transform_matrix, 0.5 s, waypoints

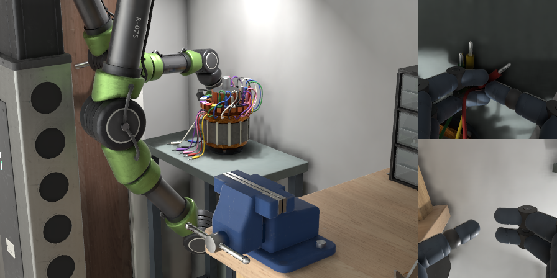R 391 -283 -1, 100 7 0, -7 100 1, 14, tips 0 -16 130, 12 15 131, -12 15 131. L 580 294 2, -20 -10 -97, 98 5 -21, 0, tips 0 6 129, 12 -8 131, -12 -3 130. Base. Camera -619 -1353 672, 55 77 -32, 81 -59 -1
right matrix: -0.002 -0.066 0.998 0.391 0.005 0.998 0.066 -0.283 -1.000 0.005 -0.002 -0.001; gripper: 0.014; thumb: 0.000 -0.016 0.130; index: 0.012 0.015 0.131; middle: -0.012 0.015 0.131
left matrix: -0.065 0.977 -0.204 0.580 0.994 0.046 -0.097 0.294 -0.086 -0.209 -0.974 0.002; gripper: 0.000; thumb: 0.000 0.006 0.129; index: 0.012 -0.008 0.131; middle: -0.012 -0.003 0.130
base: 0.000 0.000 0.000

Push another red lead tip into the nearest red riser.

right matrix: -0.002 -0.066 0.998 0.391 0.005 0.998 0.066 -0.283 -1.000 0.005 -0.002 -0.002
left matrix: -0.064 0.977 -0.205 0.579 0.994 0.045 -0.099 0.293 -0.088 -0.210 -0.974 0.000; thumb: 0.000 0.004 0.128; index: 0.012 -0.004 0.130; middle: -0.012 -0.002 0.129
